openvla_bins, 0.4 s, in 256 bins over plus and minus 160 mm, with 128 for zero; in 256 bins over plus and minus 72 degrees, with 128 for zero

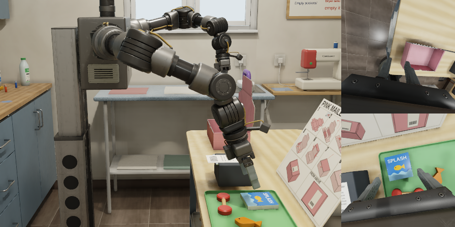R 231 184 1212, 35 91 24, 8 23 -97, 100. L 261 -130 1987, 10 99 2, 1 2 -100, 35. Base. Camera 1385, -1 -97 -23

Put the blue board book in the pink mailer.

142 168 138 128 128 128 232 128 128 128 128 128 128 82 128 128 128
